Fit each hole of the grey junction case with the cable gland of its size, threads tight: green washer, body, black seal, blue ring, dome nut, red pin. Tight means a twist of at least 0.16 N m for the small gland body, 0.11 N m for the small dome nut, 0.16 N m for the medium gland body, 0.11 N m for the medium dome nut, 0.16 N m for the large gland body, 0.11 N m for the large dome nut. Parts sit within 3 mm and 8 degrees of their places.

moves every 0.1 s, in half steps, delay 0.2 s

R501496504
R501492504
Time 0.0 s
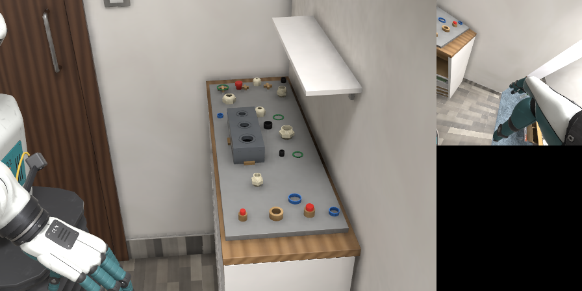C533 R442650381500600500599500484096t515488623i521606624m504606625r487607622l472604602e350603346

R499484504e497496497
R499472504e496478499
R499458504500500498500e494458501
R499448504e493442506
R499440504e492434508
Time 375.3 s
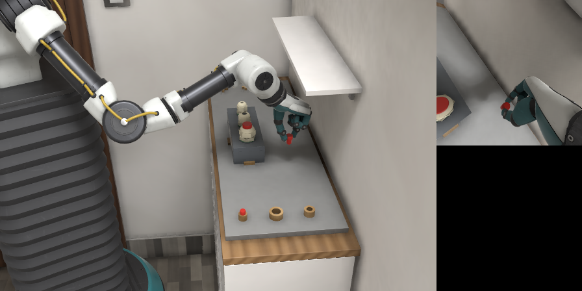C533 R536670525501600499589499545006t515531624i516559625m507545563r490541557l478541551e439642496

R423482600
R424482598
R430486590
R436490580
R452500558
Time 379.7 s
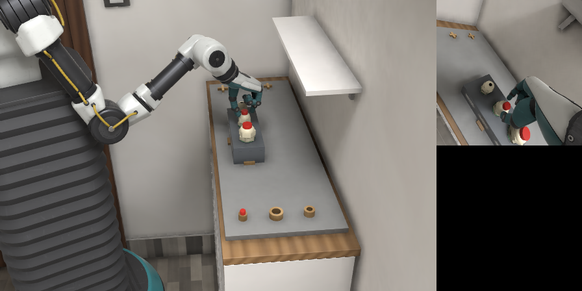C533 R511673559501600500589499545016t515525625i515569626m507543571r490540564l479539558e421659527

R496446446500480500500t501507498i501493498m500501500r500500499l500501500
R493460415500468500500t500502500i500498500m500501501r499500500l500500501
R491476397500462500500t500504500i500497500m500500499r500500499l501500500
R489488398500462502500t500506499i500494499m500500497r500500497l500500497
R488494402500462502500t499498500i499501500m500500501r500500501l500500501
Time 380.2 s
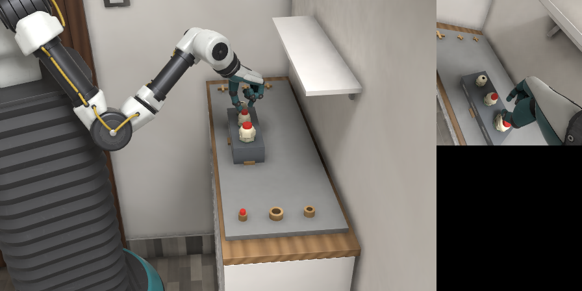C533 R510663548501600499582499558010t515529624i516565625m506544573r490540565l479539559e426656512

R489496406500462502500l500500501
R490502404500462500500r500500502
R491508397500460500500t500498501
R492514393500460502500
R493520389502458501500
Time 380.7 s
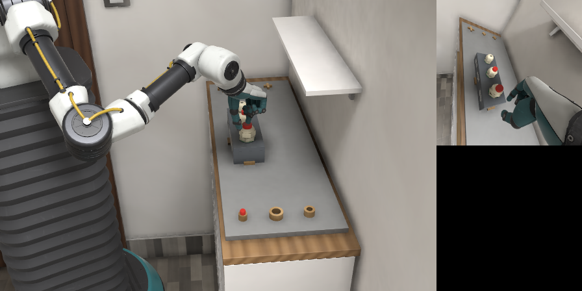C533 R508664524501600499560501580012t515528624i515566625m506544574r490540566l479539559e427631468

R495526388502460500500
R494532386500458500500
R492536387500458500500
R491540389500458500500
R490542396500460500500
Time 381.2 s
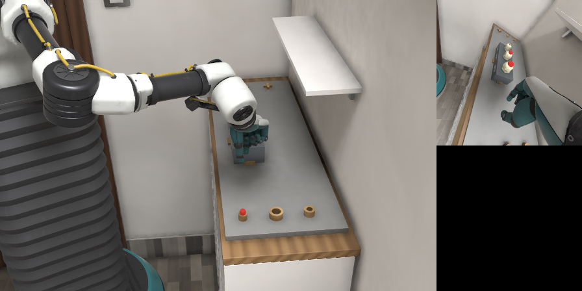C533 R507670497501600499529501596012t515527625i515566625m506544574r490540566l479539559e427601453

R489540410498464500500
R491540434499472502500
R493536463499482502500
R495528487
hold
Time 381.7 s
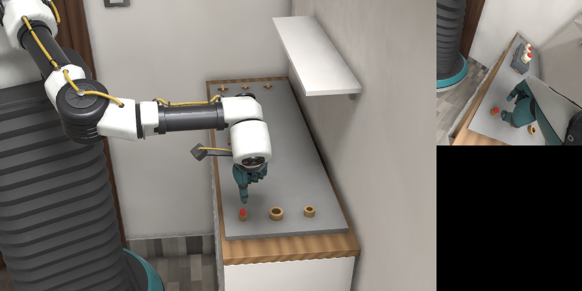C533 R505680475501600500501500600012t515527625i515566625m506544574r490540566l479539559e430614459

hold
hold
R494512501
R492528502
R494536501
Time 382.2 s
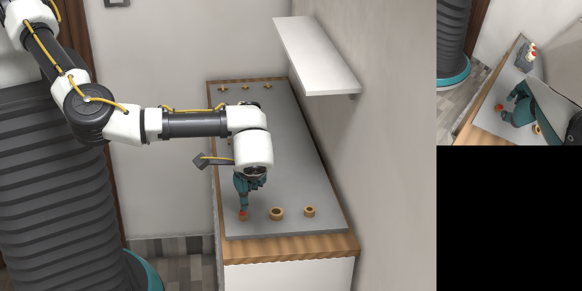C533 R505683473501600500499500600012t515527625i515566625m506544574r490540566l479539559e432618462

R497528503
R499514502
hold
hold
R497496503t500506500i500496501
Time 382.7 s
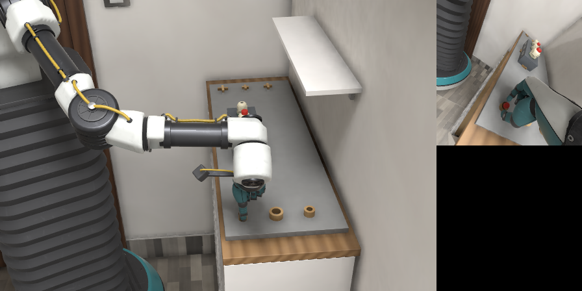C533 R505690473500600500499500600012t515527625i515566625m506544574r490540566l479539559e433622466

hold
Rt500506500i500495500
Rt500505500i501493500
Rt500505500i501493500
Rt500501499i500497499
Rt501506498i501494497m500500499r500500499
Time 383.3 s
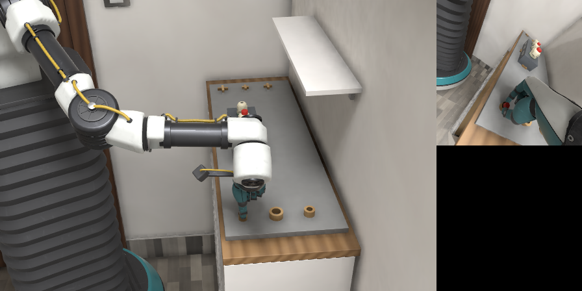C533 R505690473500600500499500600003t515534625i515561626m506544574r490540566l479539559e433622466

Rt501510496i502490496m500500497r500500497l500500498
R499492502t501513496i502488496l501500497
R497474503m500500497r500500497
R497450507m500500497r500500497l501501498
R498430527500506498500m500500497r500500497l501500498
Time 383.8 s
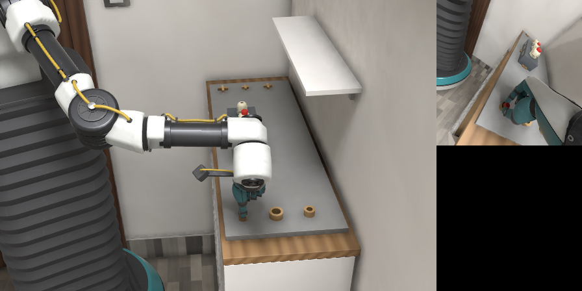C533 R505690473500600500499500600001t515535624i516559625m506544572r490540564l479539557e433622466

R500420555500514500500t502511496m500500497r500500497l500500498
R499428584500520500500
R501440602500522500500m500500497r500501497l500500498
R501452611502524500500
R503454612502526500500m500500497l500501498
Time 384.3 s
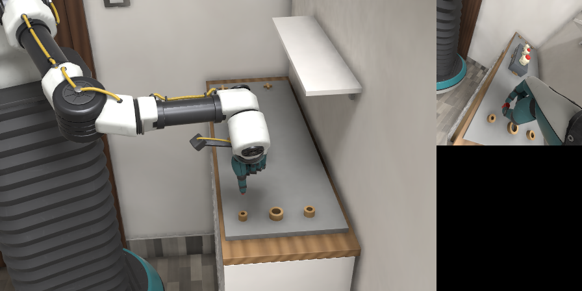C533 R505676482501600499506501600001t515535624i516559625m506544568r490540560l479540554e429610456

R503458610502526500500
R503460610502526500500t502511497m500501497r499501499l500501499
R504464614502526500500
R504468614502526500500
R504474616500526500500r500502499l500501499
